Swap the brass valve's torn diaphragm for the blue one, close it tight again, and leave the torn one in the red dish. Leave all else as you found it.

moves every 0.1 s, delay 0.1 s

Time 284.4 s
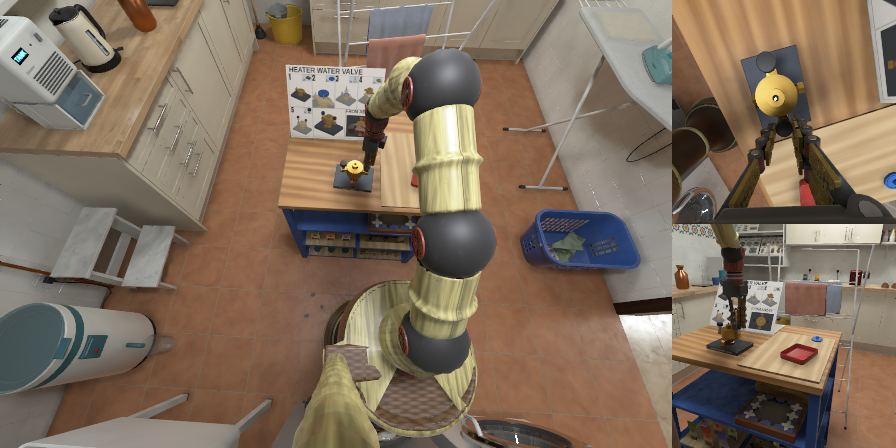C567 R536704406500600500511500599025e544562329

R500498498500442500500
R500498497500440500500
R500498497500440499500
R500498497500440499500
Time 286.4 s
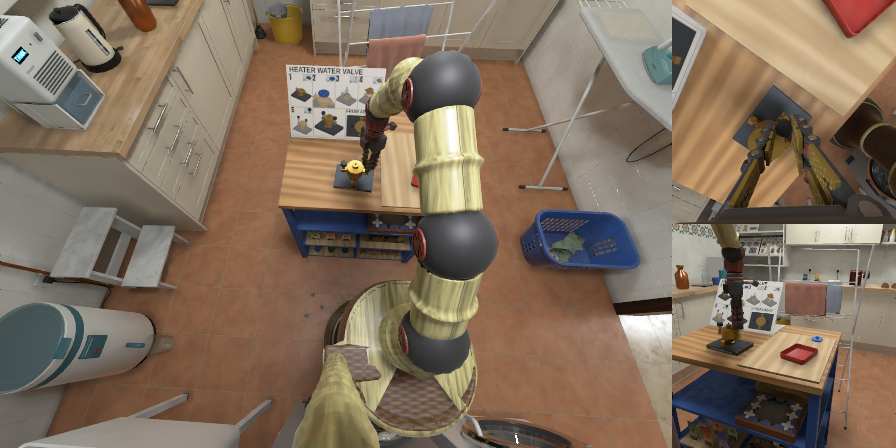C567 R536704406500600500572500430025e544562329

R503498498501451499509
R502498499500465500500
R502498499500491500500
R502498499500517500500
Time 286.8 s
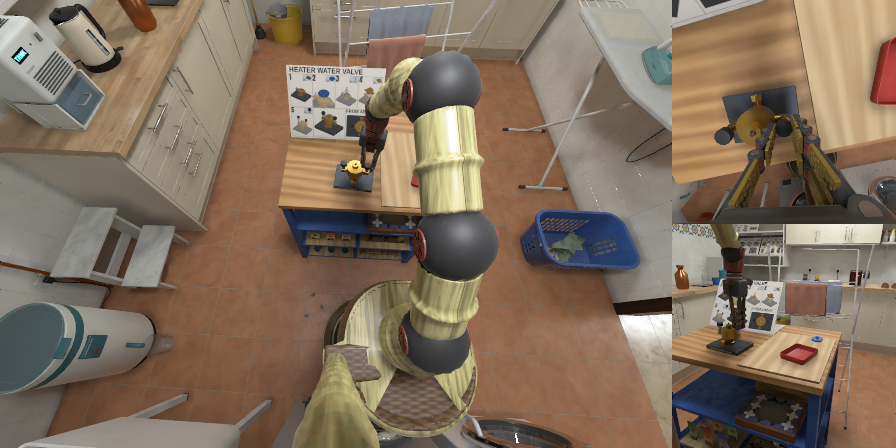C567 R536704406500600500598500482026e544562329

R501498499501539500500
R501499499500552500500
R501499499500557500500
R501499499500559500500
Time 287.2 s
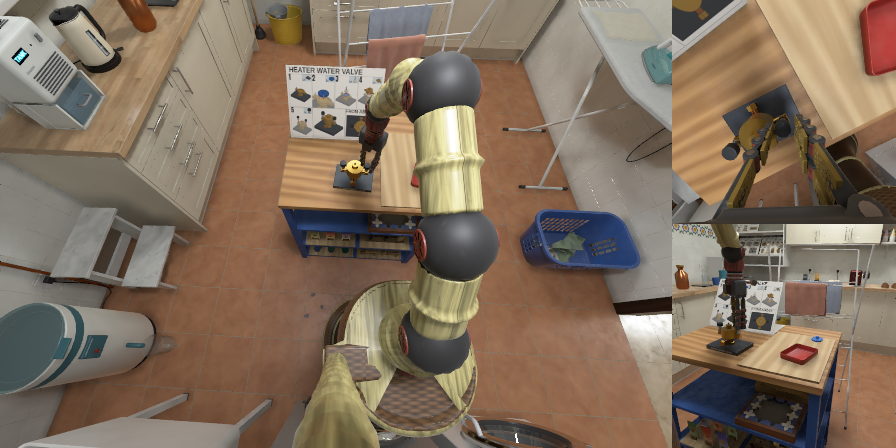C567 R536704406500600500573500431034e544563329

R501498499500559500500
R501497499500559500500
R501497499500558500500
R500498499500558500500
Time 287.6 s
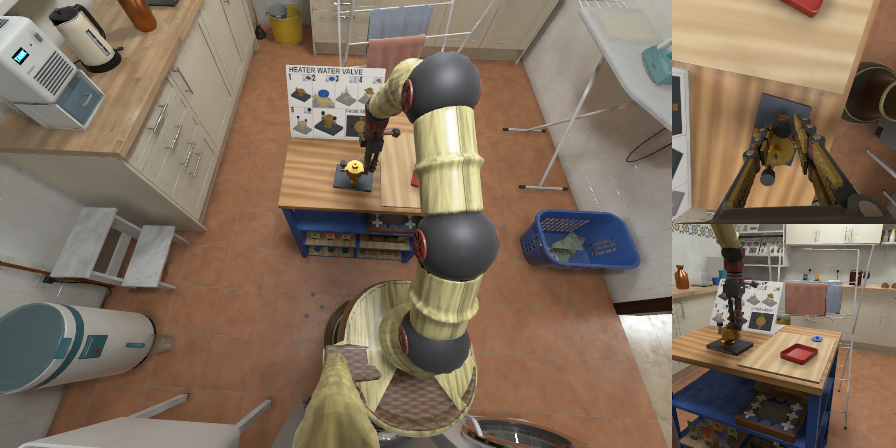C567 R536704406500600500498500400034e544562329

R501499499500558501500
R501499499500559501500
R501498499500559500500
R501498499500558500500
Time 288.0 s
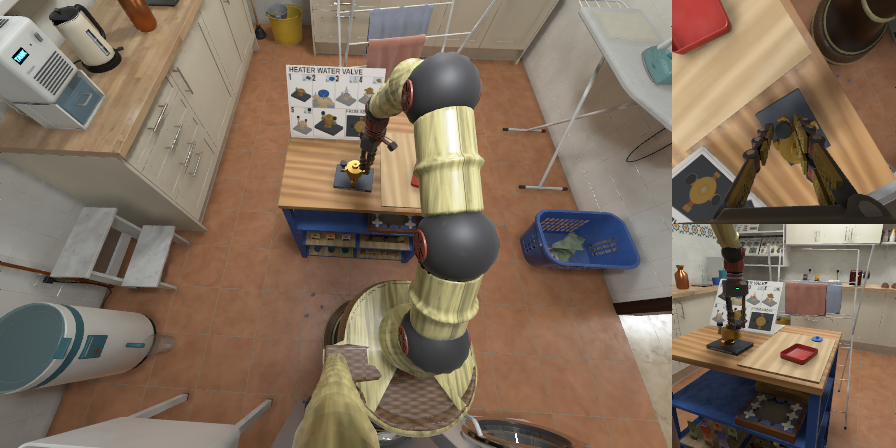C567 R536704406500600500424500434034e544563329

R501498499500558500500
R501498499500559500500
R501498499500559500500
R501499498500558501500
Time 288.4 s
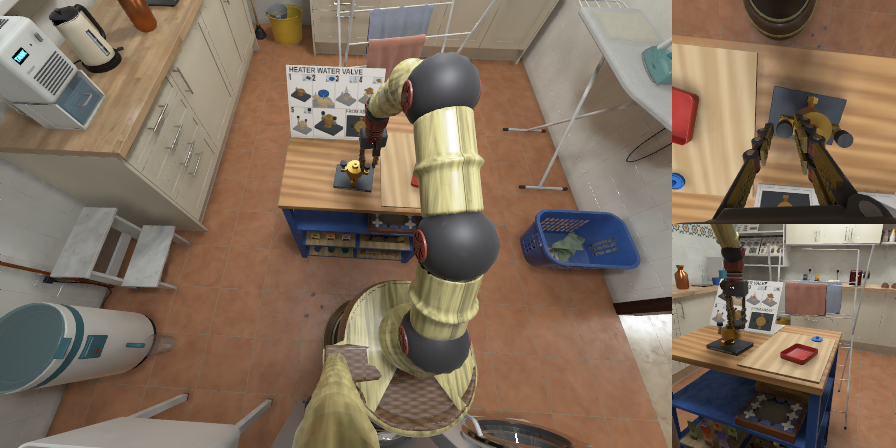C567 R536704406500600500401500512034e544563329

R501499498500558501500
R501499498500559500500
R501498499500559500500
R501498499500558500500
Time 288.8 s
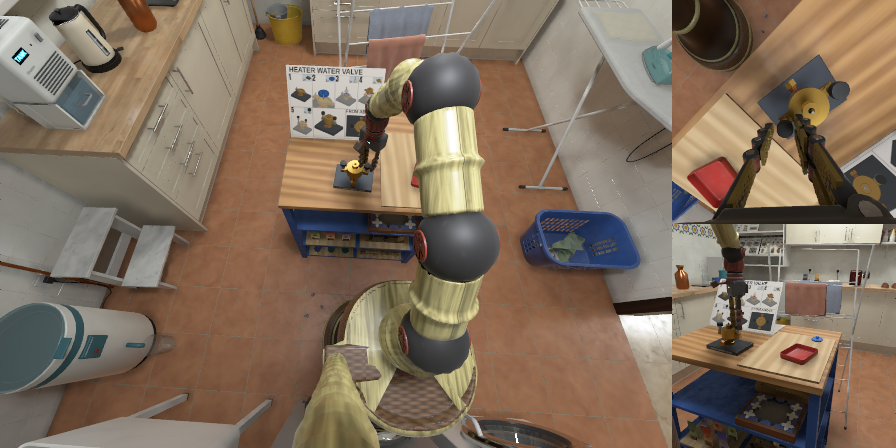C567 R536704406500600500442500582034e544563329

R501498499501558500500
R501498499501557500481
R501498498500548501500
R501498499500534501500
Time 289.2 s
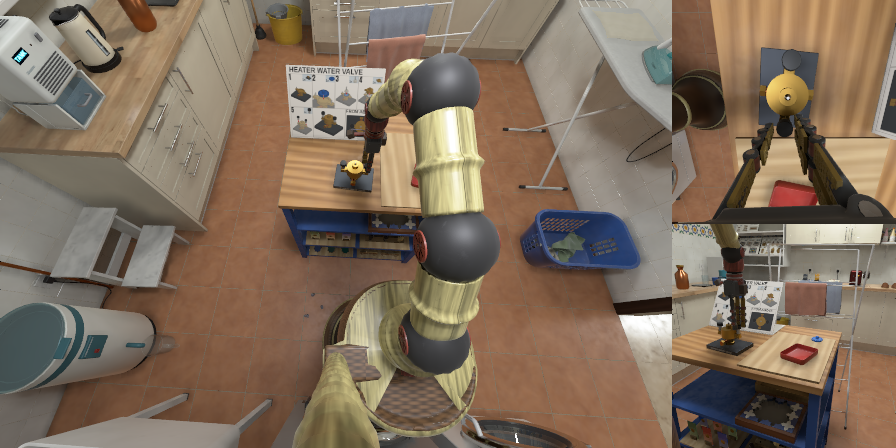C567 R536704406500600500519500598034e544563329

R501499499500508500500
R500498499500482500500
R500498499500460500500
R501498499500448500500
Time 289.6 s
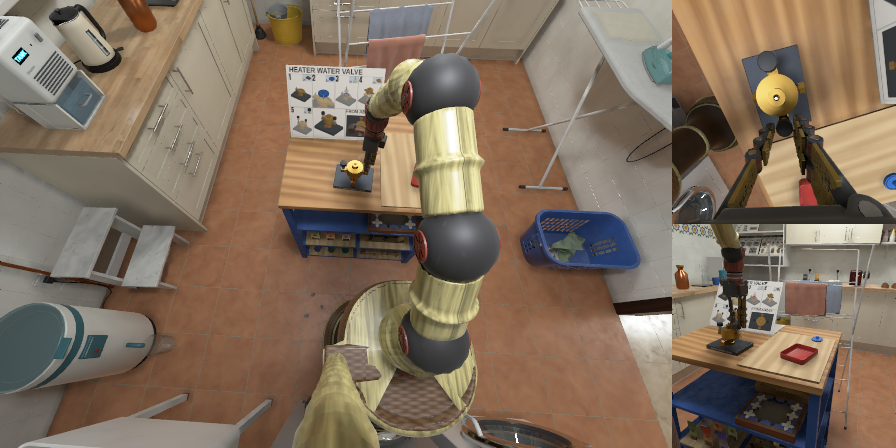C567 R535704406500600500511500599026e544563328

R501498498500442500500
R501498498500441500500
R501498498500441500500
R501498497500441500500
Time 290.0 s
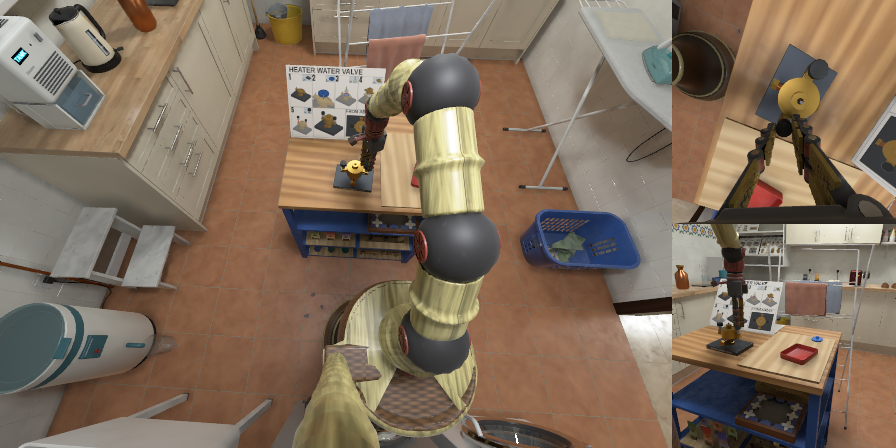C567 R536704406500600500434500575025e544563328

R501498497500442500500
R501498497500442500500
R501498497500441500500
R501498497500441499500
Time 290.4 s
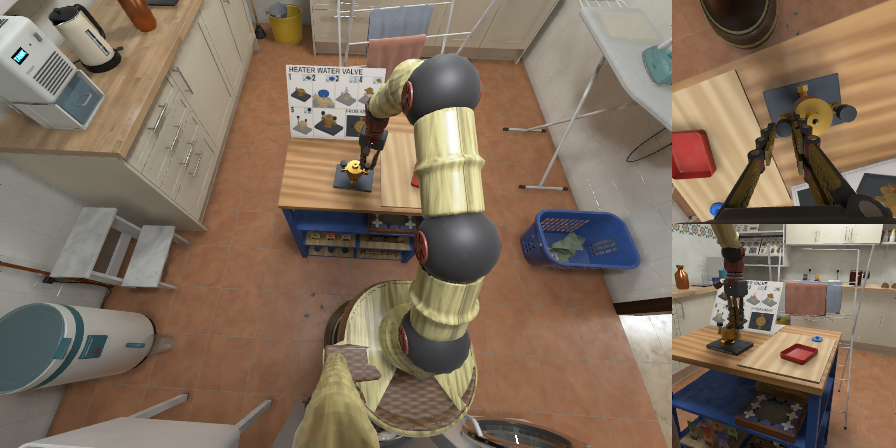C567 R535704406500600500401500513024e544563328

R501498497500441499500
R502498497500442499500
R502498497500442499500
R502498497500441499500
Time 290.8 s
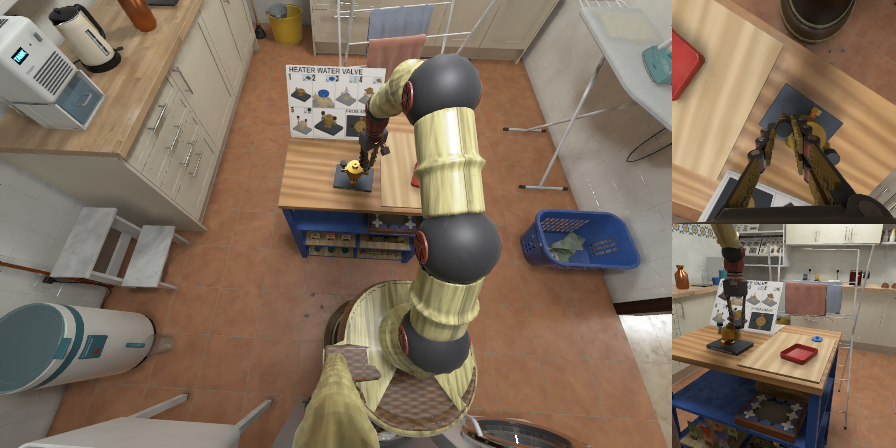C567 R535704406499600500424500435024e544563328

R502498497500441499500
R502498497500441499500
R503498497501441499500
R503498497501442499500
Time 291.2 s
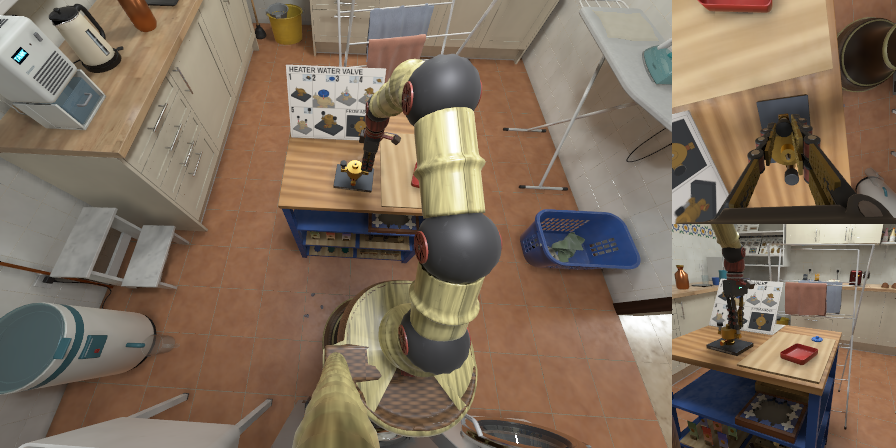C567 R535704406499600500508500400024e544563328

R503498497501442499500
R503498498501441499500
R503498498501441499500
R503498498501443499510
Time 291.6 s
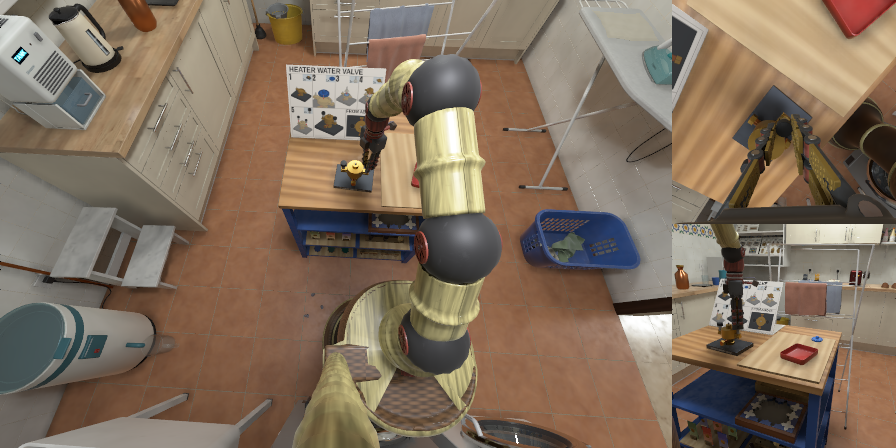C567 R536704406500600500572500431024e544563328

R502498498500452499500
R502498499500464500500
R502498499500479500500
hold
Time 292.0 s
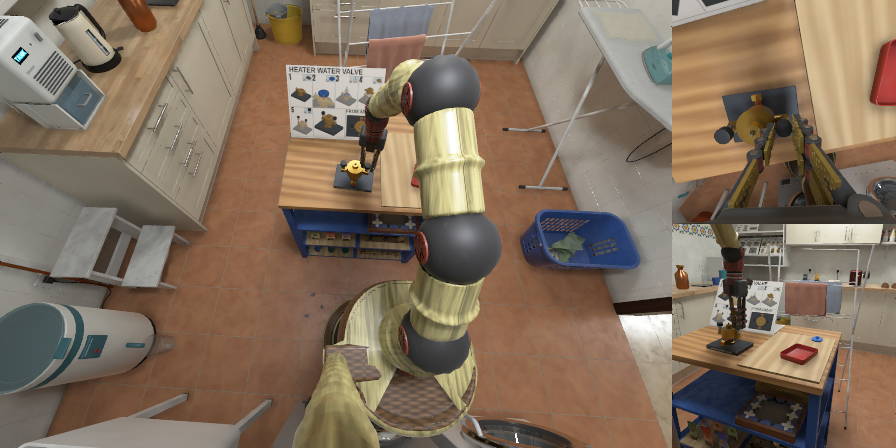C567 R536704406500600500599500486032e544563328

Re498498508
Re498498508
hold
hold
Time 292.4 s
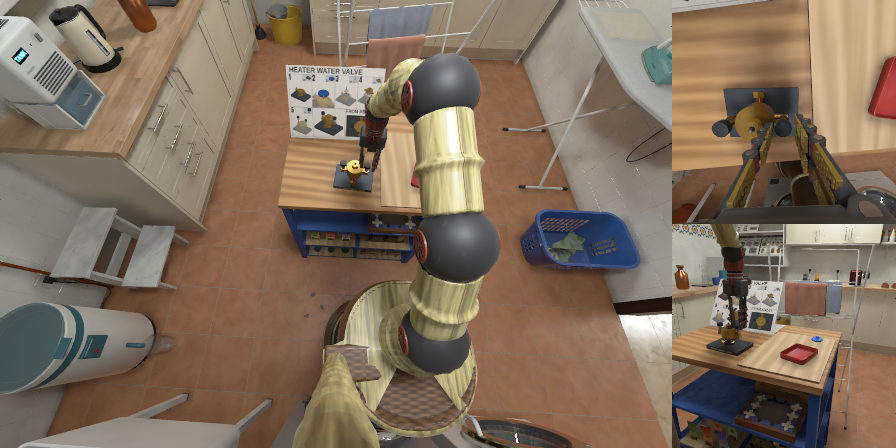C567 R535704406500600500599500489035e544563329

hold
hold
R501498498500513500500
R501498499500527500500
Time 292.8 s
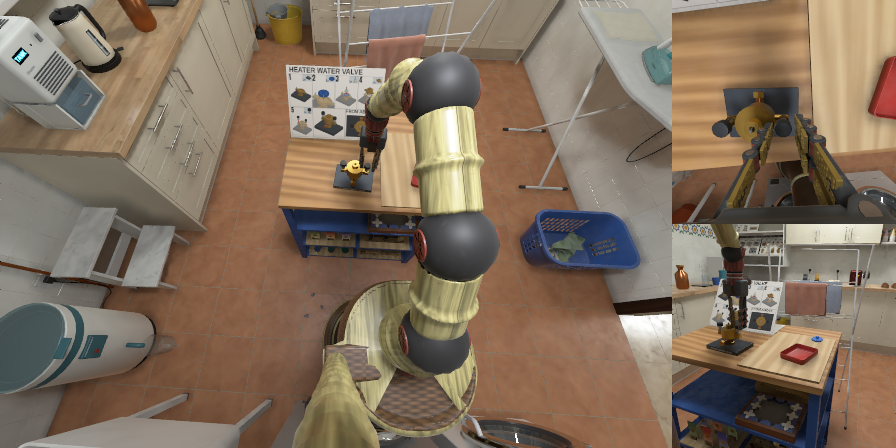C567 R535704406500600500599500483035e544562329

R501498499500542500500
R501498499501552500500
R501499499501557500500
R501498499500558501500
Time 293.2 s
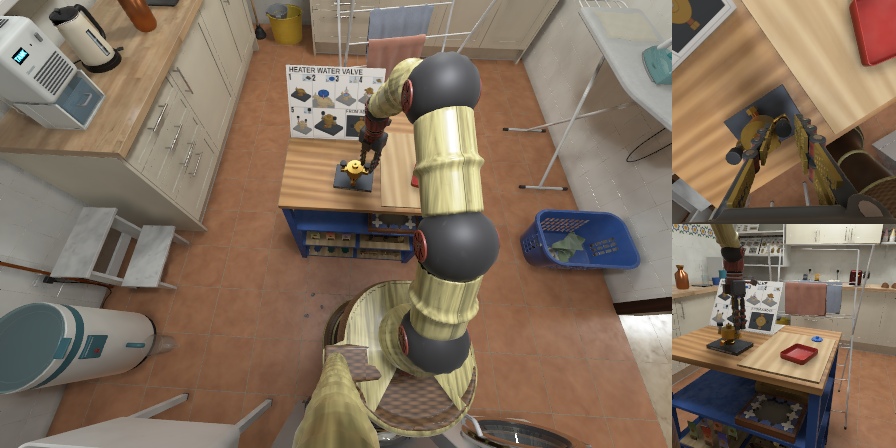C567 R535704406500600500557500418035e543562329

R501499499500559501500
R501499499500559500500
R501499498500558500500
R501498499500558500500
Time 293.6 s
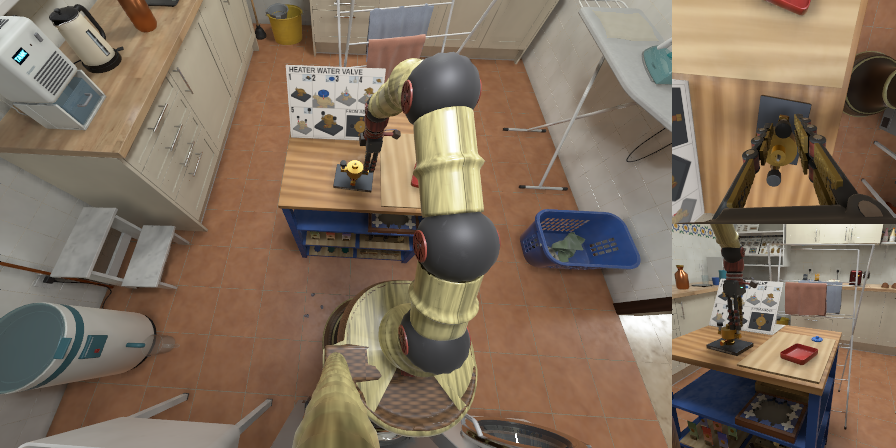C567 R536704406500600500478500402035e544563329

R501498499500559501500
R501498499500559501500
R501498498500558500500
R501498499500558500500
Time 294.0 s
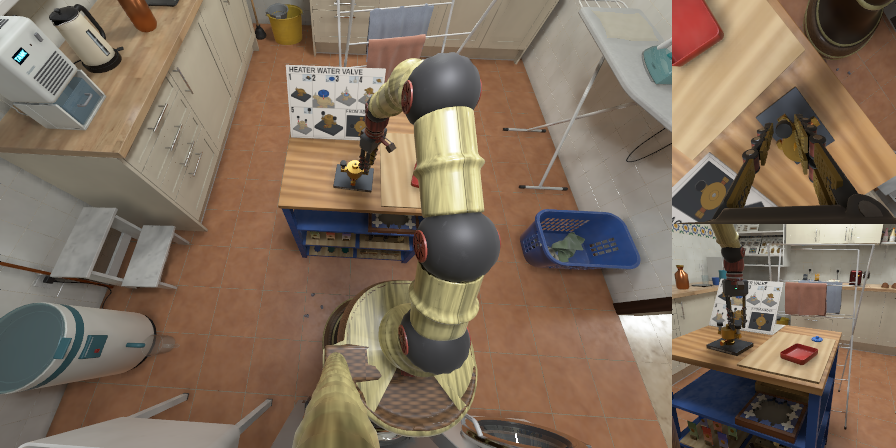C567 R535704406500600500413500451035e544563329

R501498499500558500500
R501498499500559501500
R501498499500559501500
R501498499500558500500
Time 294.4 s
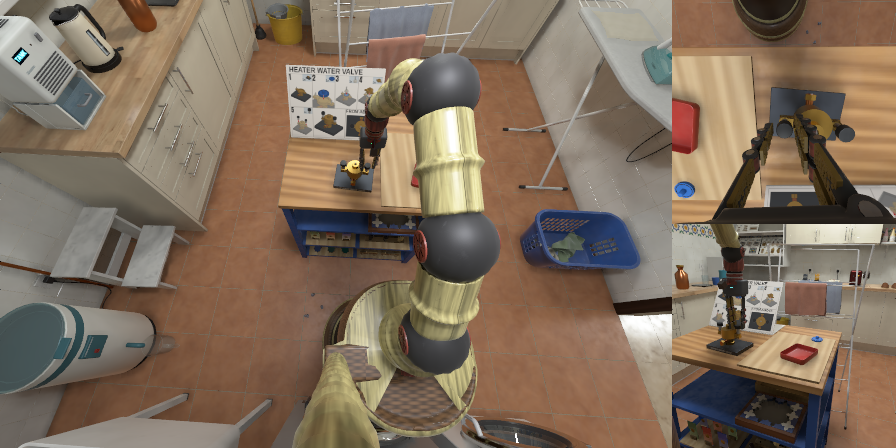C567 R536704406500600500402500522035e544563329

R501498499500558500500
R501499498500558500500
R501498499501559501500
R501498499501559501500
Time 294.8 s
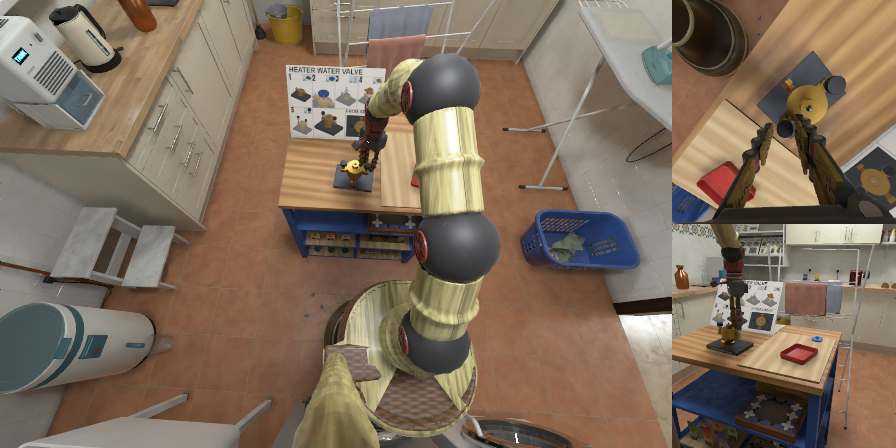C567 R536704406500600500450500587035e544563328

R501498499500558500500
R501498498500558500500
R500498499500558500500
R501498499500557501480
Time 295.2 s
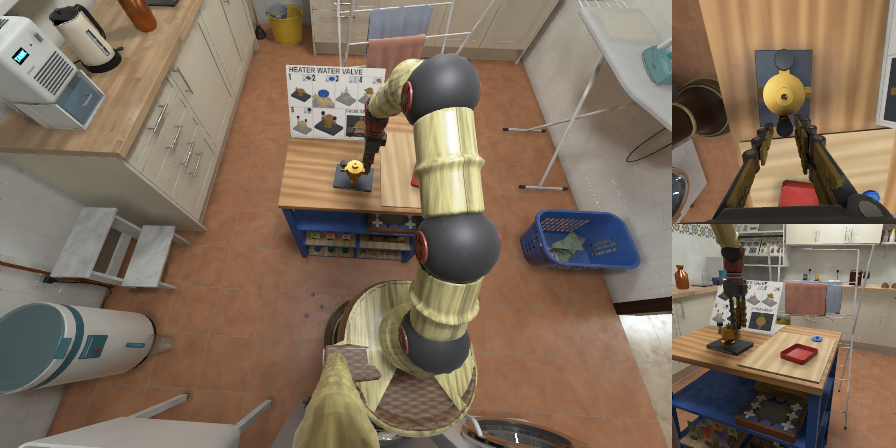C567 R536704406500600500531500595035e544563328

R501498499500548501500
R501498499500534500500
R501498499500508500500
R501499499501482500500
